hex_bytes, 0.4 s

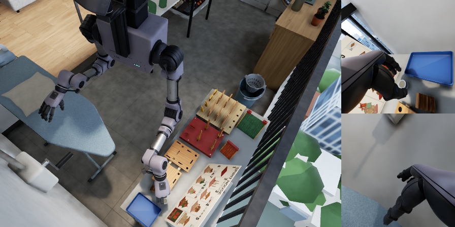R -590 1121 658, -26 91 -31, -32 -39 -86, 96, tips 15 -12 123, 26 105 124, 5 106 125, -16 106 122, -40 102 103. L 11 1279 259, -1 100 0, -19 0 98, 48, tips 15 -15 124, 23 -78 126, 5 -78 126, -11 -40 66, -27 -38 60. Base. Camera 1381, 5 85 52, 100 -6 0

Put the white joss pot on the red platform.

8008008008008008000008008008008008008008008008008008008008008008006AE6C2AC77DD7F155B801800800800800800800800800800800800800800800800800800800
